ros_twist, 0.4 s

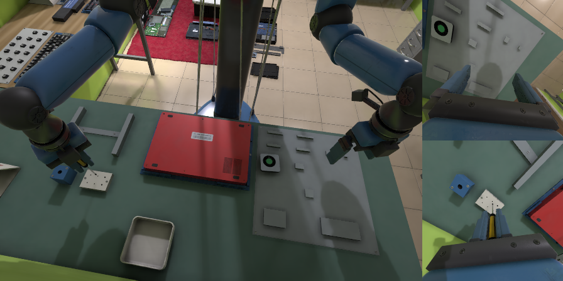R 603 -339 104, 0 0 -100, -78 63 0, 18. L 480 339 135, 0 0 -100, -30 95 0, 94. Base. Camera 794 19 633, -51 -7 -86, -16 99 2

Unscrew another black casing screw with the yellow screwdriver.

right_twist: {linear: {x: -0.003, y: -0.007, z: -0.024}, angular: {x: 0.00, y: 0.00, z: 0.00}}
right_gripper: {position: 0.000}
left_twist: {linear: {x: 0.000, y: 0.000, z: 0.000}, angular: {x: 0.00, y: 0.00, z: 0.00}}
left_gripper: {position: 0.094}
cmd_vel: {linear: {x: 0.000, y: 0.000}, angular: {z: 0.000}}
